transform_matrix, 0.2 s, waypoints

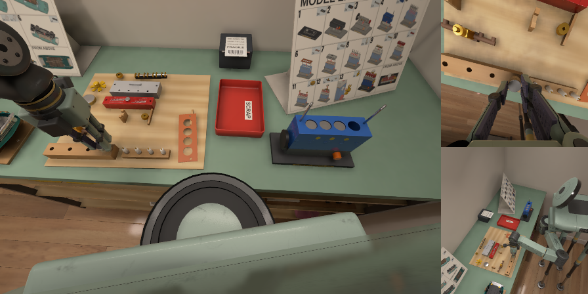R 485 265 71, 0 0 -100, 9 -100 0, 24. Base. Head -8 61. Camera 221 -9 449, 48 -7 -88, -15 -99 0
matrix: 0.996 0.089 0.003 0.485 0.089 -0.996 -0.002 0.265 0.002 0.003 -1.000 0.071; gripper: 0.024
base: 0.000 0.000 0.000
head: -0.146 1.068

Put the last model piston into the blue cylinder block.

matrix: 0.996 0.089 0.003 0.485 0.089 -0.996 -0.002 0.265 0.003 0.003 -1.000 0.085; gripper: 0.000
